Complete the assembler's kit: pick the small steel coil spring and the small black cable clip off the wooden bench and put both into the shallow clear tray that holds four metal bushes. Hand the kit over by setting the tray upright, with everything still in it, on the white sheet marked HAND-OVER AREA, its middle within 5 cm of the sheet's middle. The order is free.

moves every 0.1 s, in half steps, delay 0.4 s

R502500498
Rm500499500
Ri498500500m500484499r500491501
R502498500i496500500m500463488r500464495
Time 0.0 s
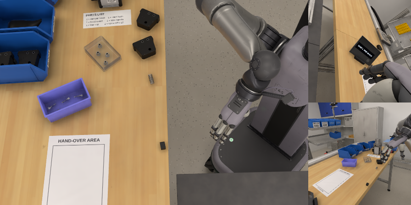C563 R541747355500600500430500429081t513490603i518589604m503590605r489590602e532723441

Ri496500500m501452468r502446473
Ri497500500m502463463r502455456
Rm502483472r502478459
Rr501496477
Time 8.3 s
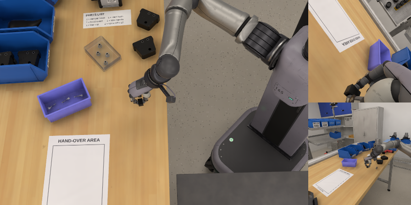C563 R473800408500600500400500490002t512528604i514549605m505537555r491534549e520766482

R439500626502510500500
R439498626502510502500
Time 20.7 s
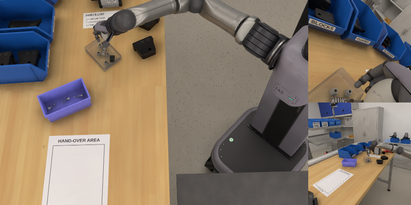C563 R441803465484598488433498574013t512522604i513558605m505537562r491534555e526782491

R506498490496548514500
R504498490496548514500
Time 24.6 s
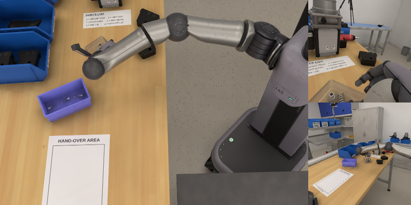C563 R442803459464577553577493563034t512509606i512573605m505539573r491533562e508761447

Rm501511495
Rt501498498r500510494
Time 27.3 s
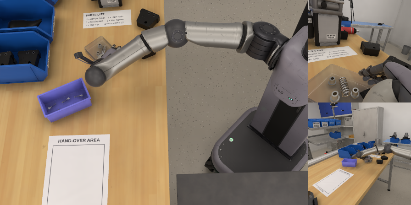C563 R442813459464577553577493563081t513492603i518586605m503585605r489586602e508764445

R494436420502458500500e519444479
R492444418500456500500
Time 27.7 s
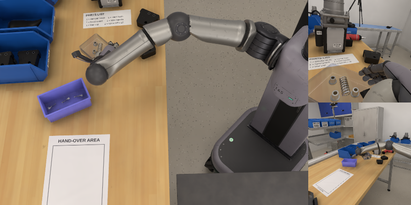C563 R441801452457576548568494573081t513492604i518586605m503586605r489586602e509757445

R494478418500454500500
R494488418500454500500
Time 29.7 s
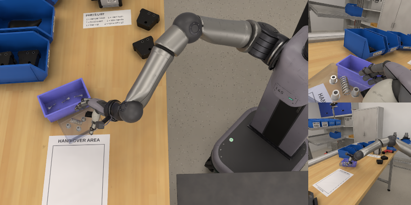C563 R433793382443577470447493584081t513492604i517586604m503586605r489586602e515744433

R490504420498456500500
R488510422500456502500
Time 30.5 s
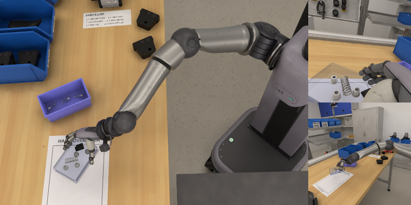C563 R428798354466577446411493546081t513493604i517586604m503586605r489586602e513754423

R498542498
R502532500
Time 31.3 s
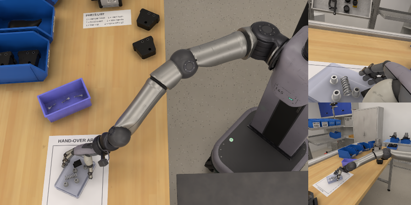C563 R425815349468576444409493541081t513493604i517586604m503586605r489586602e512766416

Rt501500500i500499500m500499500r500500501
Rt500499500i500502500m500502500r500502500
Rt500498500i500503500m500503500r500503500
Rt499499500i500503500m500504500r500504499
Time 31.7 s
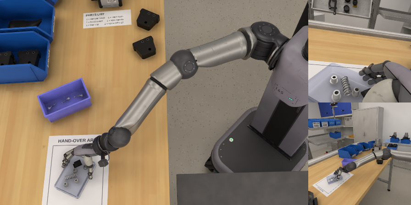C563 R425815349468576444409493541081t513493604i517586604m503586605r489586602e512766416

R502496500t499496498i500506497m500507497r500507497
R502476502t499492495i500506496m500507497r500507496
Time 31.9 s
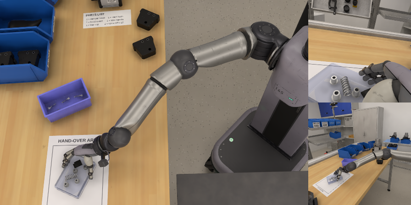C563 R425815349468576444409493541081t513491603i518587604m503586605r490587602e512766416

R504450502t499493495i500505497r500507496
R512422506t500497498r500502499
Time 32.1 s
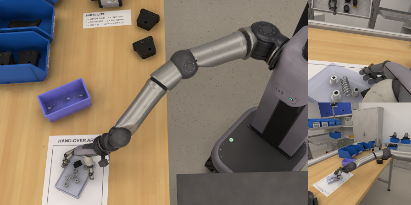C563 R425815349468576444409493541081t514488603i518589604m503588605r489589602e512766416

R522406511
R543400523t499502501
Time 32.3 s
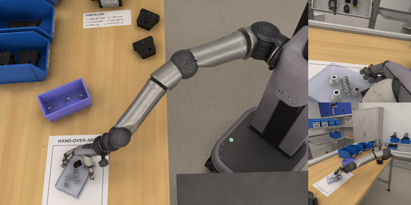C563 R425815349468576444409493541081t513487603i518591604m503591605r489592601e512766416

R561400536t500501501
R567412538
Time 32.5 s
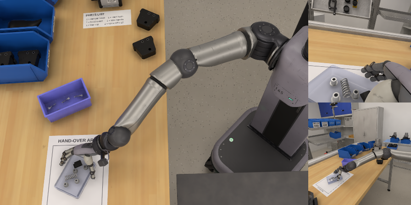C563 R425811349468576444409493541081t513481599i518595601m503595602r489597598e513763418

R561430534
R541458521
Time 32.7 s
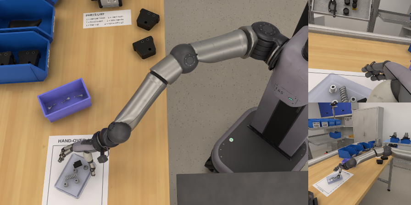C563 R427803350468576444409493542081t513482599i518596601m503596602r489597598e513757422

hold
R508494504
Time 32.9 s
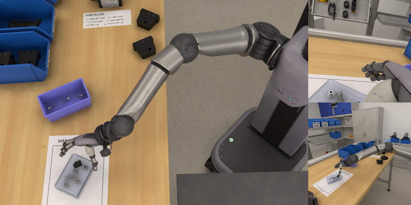C563 R432795353468576444409492542081t512483600i518596600m503596602r489596599e514749429

hold
hold
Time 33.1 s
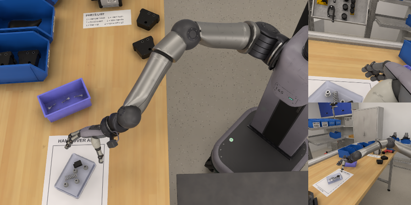C563 R436790356468576443409492542081t513483600i518596600m503596602r489596599e515745433

hold
hold
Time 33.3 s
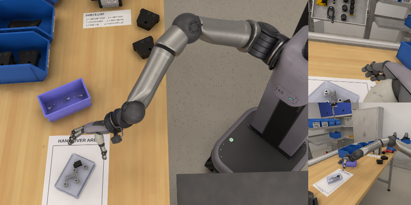C563 R438788357468576444409493542081t513483600i518596600m503596602r489596599e515745434

hold
hold
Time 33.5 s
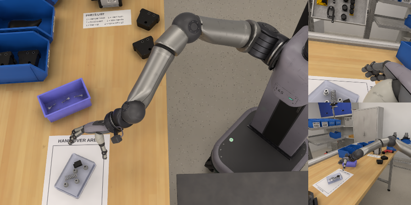C563 R438788357468576444409493542081t513483600i518596600m503596602r489596599e515745434

hold
hold
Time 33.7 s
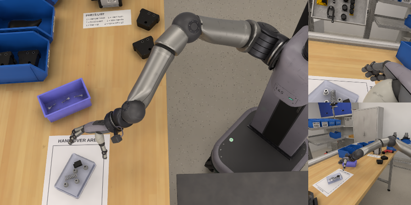C563 R438788357468576444409493541081t513483600i518596600m503596602r489596599e515745434

hold
hold
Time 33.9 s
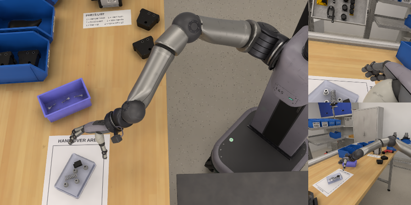C563 R438788357468576444409493541081t513483600i518596600m503596602r489596599e515745434

hold
hold
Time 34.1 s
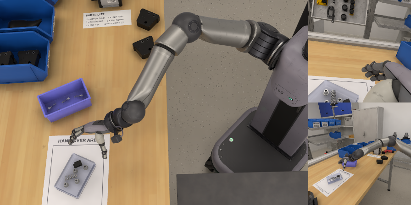C563 R438788357468576444409493541081t513483600i518596600m503596602r489596599e515745434

done
